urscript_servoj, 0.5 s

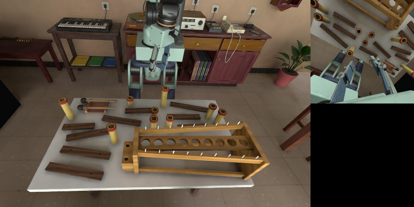R joints -4 0 1 134 -5 50 -38, 323 6 1029, -7 -8 -99, 73 -69 1, 60. Torso joints 391. Base. Camera 882 -42 1376, -71 6 -71, 3 100 5
servoj([-0.0747, 0.0087, 0.0161, 2.3311, -0.0944, 0.8773, -0.6608])
rq_move(145)
set_torso([0.391])
set_base([0.000, 0.000, 0.0000])

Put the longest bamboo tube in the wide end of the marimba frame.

servoj([-0.1911, 0.0603, 0.1302, 2.4720, -0.1800, 0.7154, -0.7013])
set_base([0.000, 0.000, -0.0001])
